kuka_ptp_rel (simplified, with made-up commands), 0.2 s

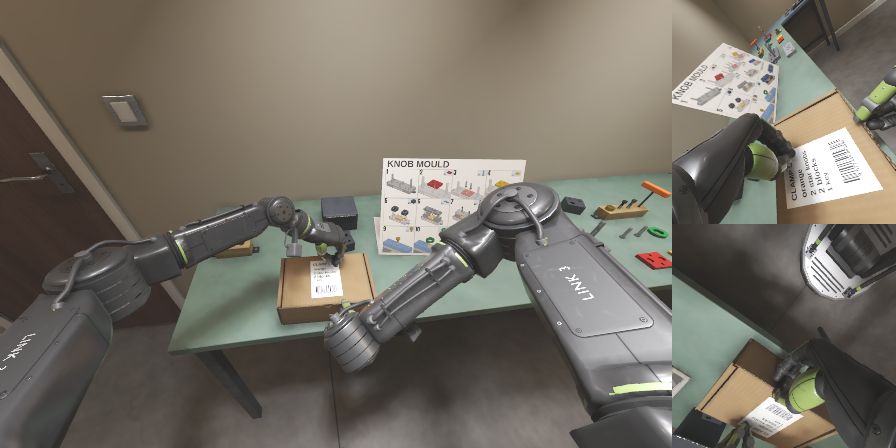R joints 90 16 -124 123 39 -77 -57, 416 -58 890, 93 2 -36, -36 0 -93, 5, tips 14 29 124, 23 51 124, 6 48 123, -10 41 62, -21 40 56. L joints 76 18 -87 68 103 -47 -40, 549 -40 914, 2 -9 -100, -19 98 -10, 0, tips 15 -45 122, 24 -50 125, 5 -48 124, -10 -43 56, -22 -42 51. Torso joints 454. Base. Head -5 41. Camera 108 -8 1431, 75 -7 -66, -9 -100 0

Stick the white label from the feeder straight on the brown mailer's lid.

R: PTP_REL {A1 0.05, A2 0.06, A3 0.01, A4 0.00, A5 0.04, A6 0.07, A7 -0.06}
R: GRIP(0.0)
R: SET_ring({ring_x 0.0, ring_y 0.0, ring_z -1.6})
R: SET_little({little_x -0.4, little_y -0.1, little_z -1.2})
L: PTP_REL {A1 0.63, A2 3.11, A3 -2.58, A4 8.46, A5 -3.67, A6 3.06, A7 6.92}
L: SET_thumb({thumb_x -0.1, thumb_y 2.0, thumb_z 1.1})
L: SET_index({index_x 0.0, index_y -0.8, index_z 0.2})
L: SET_middle({middle_x 0.2, middle_y -0.8, middle_z 0.1})
L: SET_little({little_x -0.1, little_y -0.5, little_z -1.0})
